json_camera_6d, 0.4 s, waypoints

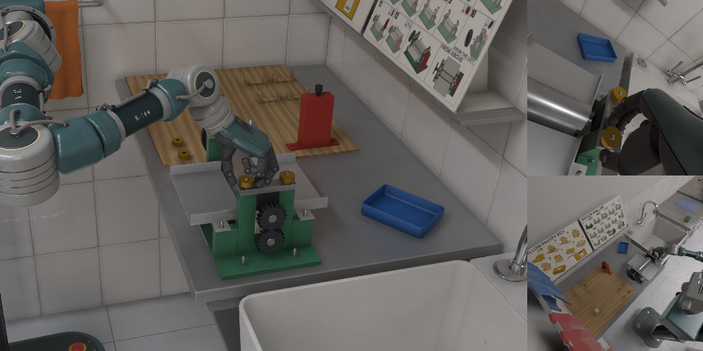R -32 6 1380, -7 85 52, 99 -2 16, 33, tips 15 22 124, 24 71 125, 6 71 125, -10 40 66, -21 39 59. Base. Camera 1739, 6 -86 -51
{"arm": {"position": [-0.032, 0.006, 1.380], "rotation": [-0.146, -0.527, 0.837, 0.987, -0.020, 0.159], "gripper": 0.033, "thumb": [0.015, 0.022, 0.124], "index": [0.024, 0.071, 0.125], "middle": [0.006, 0.071, 0.125], "ring": [-0.010, 0.040, 0.066], "little": [-0.021, 0.039, 0.059]}, "base": [0.000, 0.000, 0.000]}

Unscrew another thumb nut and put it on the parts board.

{"arm": {"position": [-0.031, 0.007, 1.381], "rotation": [0.653, -0.365, 0.664, 0.755, 0.380, -0.534], "gripper": 0.033, "thumb": [0.015, 0.022, 0.124], "index": [0.024, 0.071, 0.125], "middle": [0.006, 0.071, 0.125], "ring": [-0.010, 0.040, 0.066], "little": [-0.021, 0.038, 0.059]}, "base": [0.000, 0.000, 0.000]}
